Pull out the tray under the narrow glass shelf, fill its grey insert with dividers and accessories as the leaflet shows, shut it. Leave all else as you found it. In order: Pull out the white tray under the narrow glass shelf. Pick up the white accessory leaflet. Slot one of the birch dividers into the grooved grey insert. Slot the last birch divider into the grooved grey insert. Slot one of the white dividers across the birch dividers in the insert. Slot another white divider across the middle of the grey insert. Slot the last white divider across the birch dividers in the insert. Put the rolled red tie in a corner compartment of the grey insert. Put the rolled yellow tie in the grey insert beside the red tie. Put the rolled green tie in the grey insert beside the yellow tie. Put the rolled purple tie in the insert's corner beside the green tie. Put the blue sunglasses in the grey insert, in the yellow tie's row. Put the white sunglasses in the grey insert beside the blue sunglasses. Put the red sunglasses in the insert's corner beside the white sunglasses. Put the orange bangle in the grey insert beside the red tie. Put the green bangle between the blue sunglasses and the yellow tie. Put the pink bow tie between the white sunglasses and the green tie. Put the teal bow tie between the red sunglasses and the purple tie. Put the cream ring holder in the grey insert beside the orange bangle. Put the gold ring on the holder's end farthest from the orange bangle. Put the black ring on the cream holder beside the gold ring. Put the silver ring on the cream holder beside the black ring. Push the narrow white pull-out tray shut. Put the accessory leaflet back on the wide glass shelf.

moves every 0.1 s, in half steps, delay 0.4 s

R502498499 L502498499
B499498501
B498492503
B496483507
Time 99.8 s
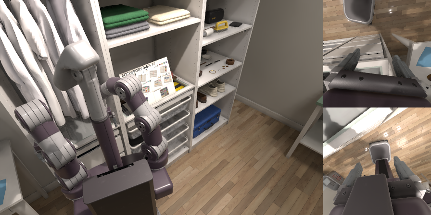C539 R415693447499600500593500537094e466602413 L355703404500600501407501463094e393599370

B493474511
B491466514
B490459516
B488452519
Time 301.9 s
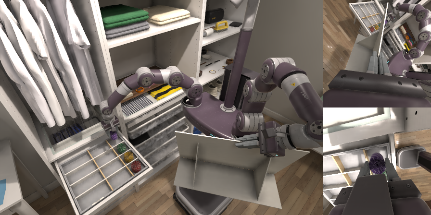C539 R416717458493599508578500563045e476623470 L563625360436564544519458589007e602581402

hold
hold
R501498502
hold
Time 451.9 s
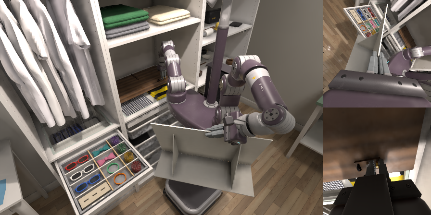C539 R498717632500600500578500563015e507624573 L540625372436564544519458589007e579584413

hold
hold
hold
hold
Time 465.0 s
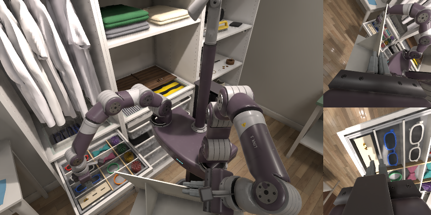C539 R406718376499600500445500583014e446614410 L516625321436563544519458589007e554584363

R551488631504526499500
R551488631504526501500
R551488631504526501500
R553490630504526499500
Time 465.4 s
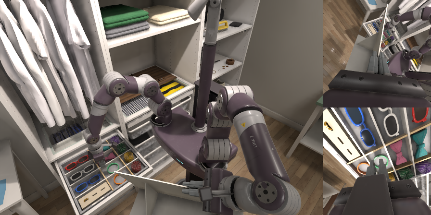C539 R417716407499600501463499593014e452600428 L515625321436563544519458589007e554584363

R554490628504526499500
R556490627504524499500
R556490627504524501500
R558490626504524501500
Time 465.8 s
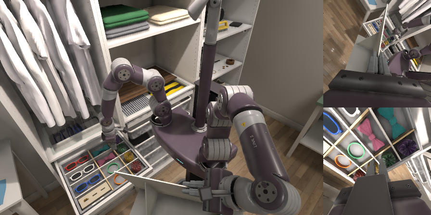C539 R427714431498600502479498598014e457594440 L515625321436564544519458589007e554584363

R561490625504524501500
R563490623504524501500
R568490619504524499500
R574488617504524499500
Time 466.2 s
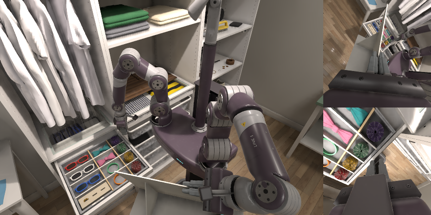C539 R440712462499600503500497600014e466589458 L515625321436564543519458589007e554584363

R581488613506526500500
R586490611506526500500
R591490605504524499500
R589488608504524499500
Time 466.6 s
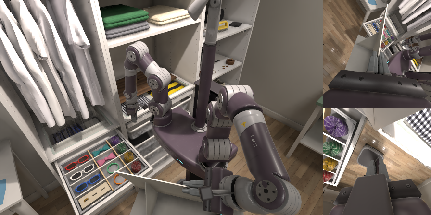C539 R452710484498600503515497599014e471588469 L516625321436564543519458589007e554584363

R575490616504526499500
R555494625504526499500
R530496633504528499500
R509496638504530499500
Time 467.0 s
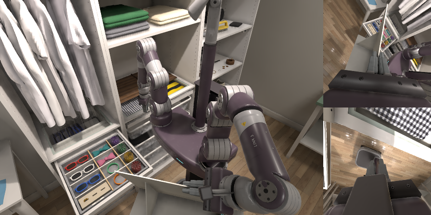C539 R469709507497600505533496594014e482587480 L516625321436564543519458589007e554584363

R488496638504530499500
R475496636504528501500
R466496635504526501500
R461496634504524501500
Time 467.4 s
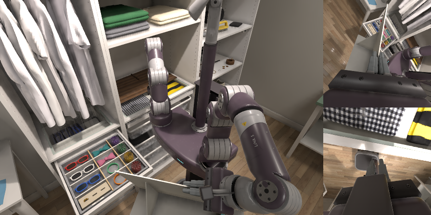C539 R481707533497600507551496586014e488591493 L516625321436563543519458589007e554584363

R459498633505524503500
R462498624505522503500
R477498577504514501500
R492500528
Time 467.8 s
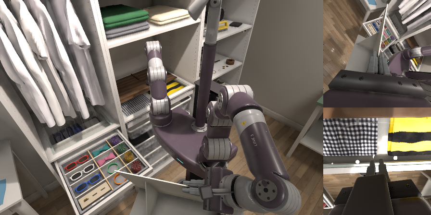C539 R476706565499600508569495572014e484605511 L516625321436564543519458589007e554584363

hold
R501496497503500501500
hold
hold
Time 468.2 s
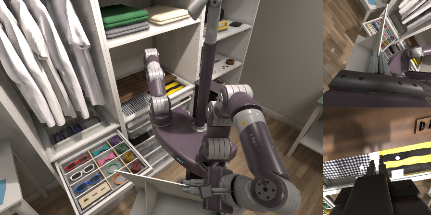C539 R470706585499600509578495563014e482617520 L516625322436564543519458589007e554584363

B493496500
B480490500
B467483499
B458477499
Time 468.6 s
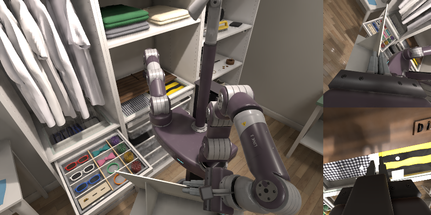C539 R470706586498599510578495563014e482617520 L516625321436563543519458589007e554584363

B452474499
B449473499
B452474499
B459478499
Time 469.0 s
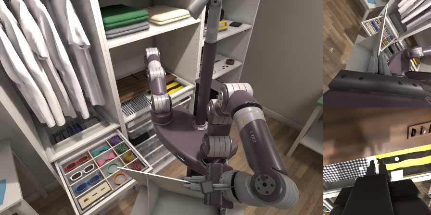C539 R474705595499599511578494562014e488617533 L519626330436563544519458589007e560584376

B470484499
B484491499
hold
hold
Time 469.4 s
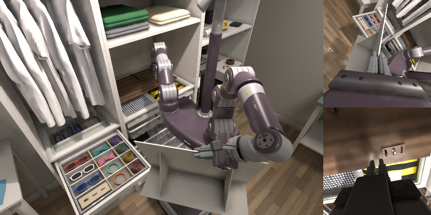C539 R483707617498600510578495562014e495617550 L528625352436564543519458589007e566584393

hold
hold
hold
hold
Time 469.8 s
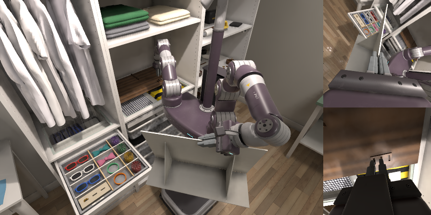C539 R487706625498599510578495562014e498616558 L531625360436564544519458589007e570584401

hold
hold
hold
hold
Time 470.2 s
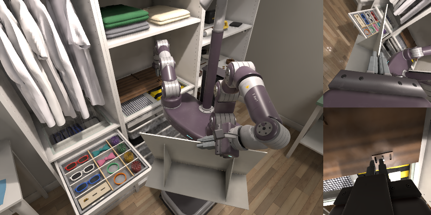C539 R487706625498599510578495562014e498617559 L531625360436564544519458589007e570584402

hold
hold
hold
R497524492494496502500
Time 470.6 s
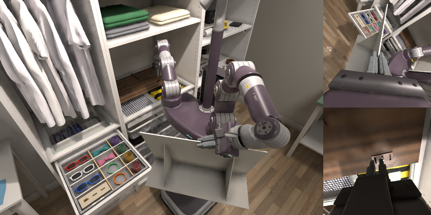C539 R487706625498599510578495562014e498617559 L531625360436564544519458589007e570584401

R496548487490492501500
R496550489490494501500
R498538494494498500500
R501522496
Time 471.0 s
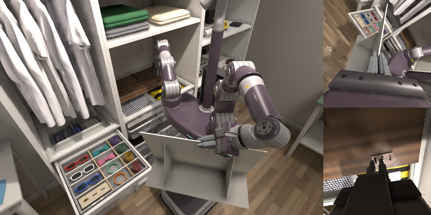C539 R487707625498600510578495562014e498618560 L531625360436564544519458589007e570584402

hold
R501496497500500500500
hold
hold
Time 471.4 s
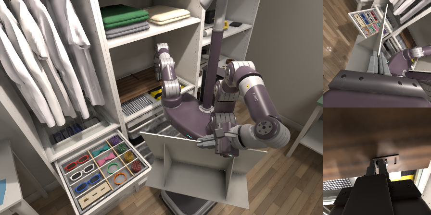C539 R486716623498600503576500565014e498624562 L531625360436564544519458589007e570584401

R499498498500500500486
hold
hold
hold
